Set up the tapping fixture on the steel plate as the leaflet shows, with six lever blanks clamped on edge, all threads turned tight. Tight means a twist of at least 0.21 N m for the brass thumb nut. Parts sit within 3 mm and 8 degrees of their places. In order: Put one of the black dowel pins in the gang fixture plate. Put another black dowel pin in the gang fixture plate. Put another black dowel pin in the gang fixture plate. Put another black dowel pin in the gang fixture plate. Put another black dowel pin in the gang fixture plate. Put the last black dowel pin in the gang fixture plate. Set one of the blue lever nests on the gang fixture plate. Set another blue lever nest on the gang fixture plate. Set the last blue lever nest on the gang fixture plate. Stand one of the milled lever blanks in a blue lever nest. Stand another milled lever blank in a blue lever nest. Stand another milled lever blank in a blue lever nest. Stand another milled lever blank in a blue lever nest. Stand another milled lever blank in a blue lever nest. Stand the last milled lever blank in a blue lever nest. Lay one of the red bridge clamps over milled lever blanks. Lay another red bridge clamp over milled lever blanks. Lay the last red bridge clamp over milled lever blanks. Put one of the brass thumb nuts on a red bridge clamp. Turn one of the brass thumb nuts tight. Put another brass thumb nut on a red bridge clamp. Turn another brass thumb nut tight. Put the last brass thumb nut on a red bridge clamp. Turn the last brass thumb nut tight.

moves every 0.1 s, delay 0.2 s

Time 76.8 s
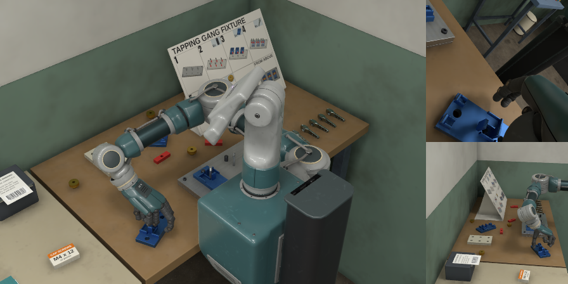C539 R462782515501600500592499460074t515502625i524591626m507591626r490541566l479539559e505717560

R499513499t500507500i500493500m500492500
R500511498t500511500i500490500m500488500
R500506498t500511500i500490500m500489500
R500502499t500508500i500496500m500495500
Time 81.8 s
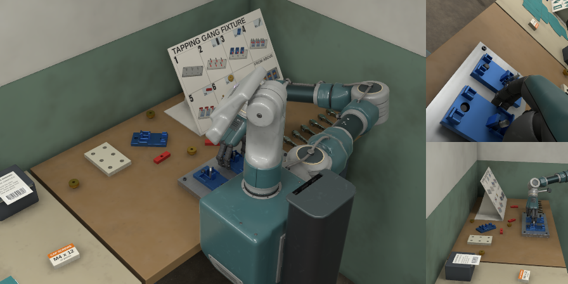C539 R518782576499600500426499432053t515511625i523579626m507579626r490542556l478541551e604718559

hold
hold
R500500499t500511499i500495500m499494499
Rt501500500i500500501m500499500
Rt500499500i500501500m500501500
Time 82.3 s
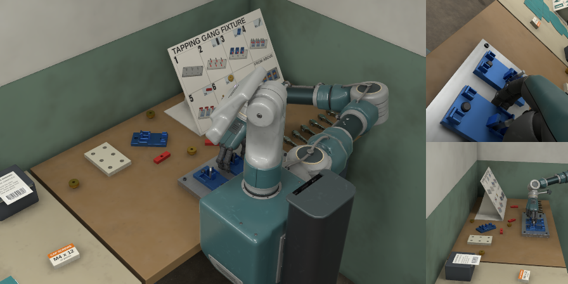C539 R518784576499600500426499432053t515511625i524580626m506579626r490542556l478541551e604718559

Rt500499500i500502500m500502500
R500499499t500498500i500502499m500502500
R500497499t500498500i500503500m500503500
R500488499t500492500i500508500m500508500r500500503l500499502
R499479499500501500500t500498500i500504500m500504500r500499504l501497503
R491472503500509500500t500495500i500506500m500507500r500497504l500498505
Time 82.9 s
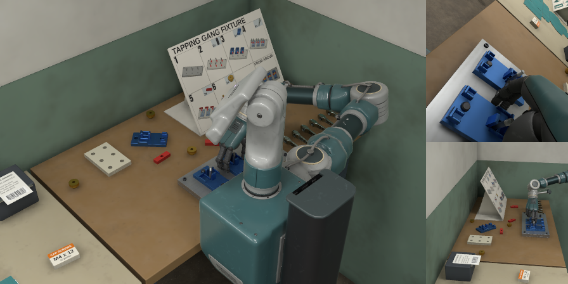C539 R518783576499600500426499432060t515508625i524583626m507583626r490542556l478541551e604718559

R481472508500518500500r500499505
R469482515500530500500t500498500l500500503
R460493521500539501500r500500504
R456500523499543501500l501500502
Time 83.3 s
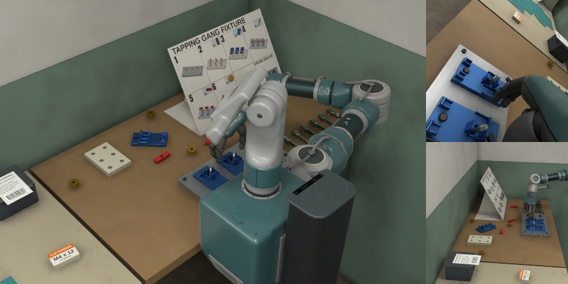C539 R513773579499600500416499446073t515502625i524590626m507591626r490540562l478539556e604717559

R456502522499543501500r500500502
R457503520500542501500l500500502
R459502520500540501500l500500501e470486515
R460502520500539501500e464486517
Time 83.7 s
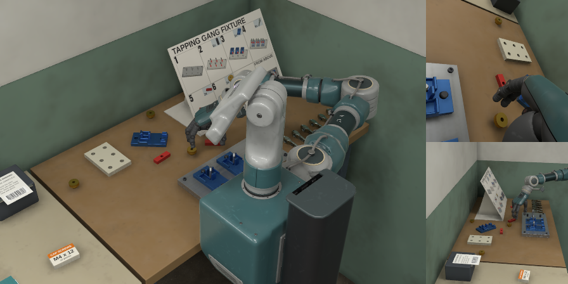C539 R495774589500600499400500502073t515502625i524591626m507591626r490540565l479539559e598716563

R460502521501539500500e460494517
R459504520500540500500e452501517
R457503522500543500500e442500516
R455503523500545500500
